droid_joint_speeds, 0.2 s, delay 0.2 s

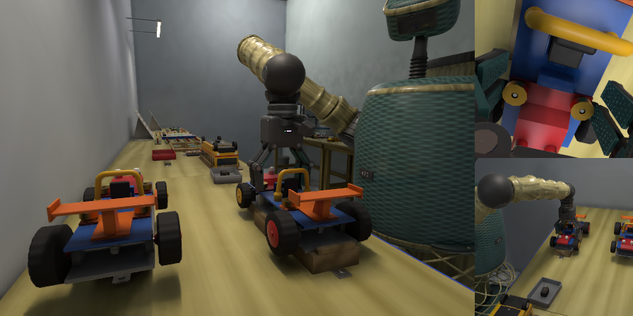R joints 127 12 71 110 -59 -70 -8, 551 160 90, 1 0 -100, 100 9 1, 98. Torso joints 401. Camera 758 681 246, -21 -96 -18, -98 21 0

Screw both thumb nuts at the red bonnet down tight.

[0.22, -0.02, -0.08, 0.00, 0.21, 0.05, 1.02, 0.33, -0.003]
